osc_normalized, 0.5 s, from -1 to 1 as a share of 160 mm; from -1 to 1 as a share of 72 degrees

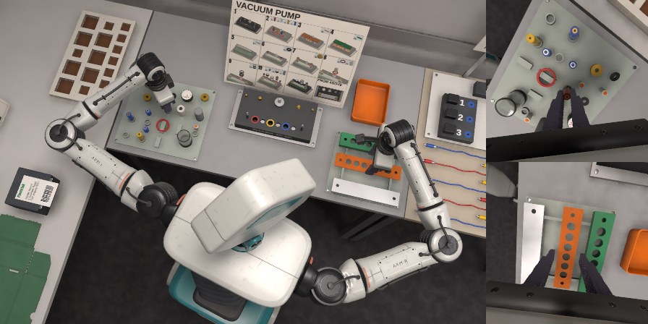R 484 -246 907, 0 0 -100, 97 23 0, 55. L 366 437 898, -1 0 -100, 56 83 0, 14. Base. Camera -69 -76 2267, 26 14 -96, 45 -89 -1

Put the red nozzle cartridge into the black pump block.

[0.000, 0.000, 0.000, 0.000, 0.000, 0.000, 0.14, 0.101, -0.309, 0.418, -0.002, -0.004, -0.128, 1.00, 0.000, 0.000, 0.000]
